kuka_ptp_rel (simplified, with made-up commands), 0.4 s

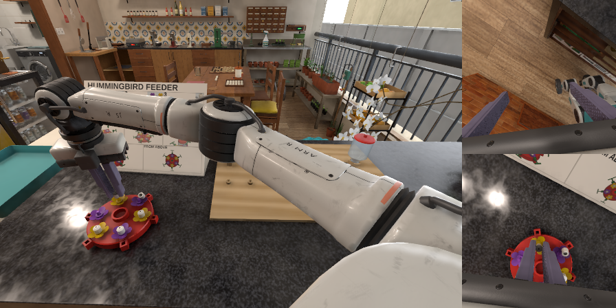R joints 92 3 -84 43 -99 94 -112, 622 -68 62, 9 -5 -99, -46 -89 0, 14. L joints 0 128 18 97 131 -100 17, 352 408 278, 0 0 -100, 0 -100 0, 128. Torso joints 370. Base. Head -40 34. Camera 137 -57 438, 63 -53 -56, -65 -76 0

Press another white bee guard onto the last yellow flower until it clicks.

R: PTP_REL {A1 -0.93, A2 0.20, A3 -0.37, A4 0.23, A5 -0.32, A6 -0.93, A7 0.07}
R: GRIP(0.0)
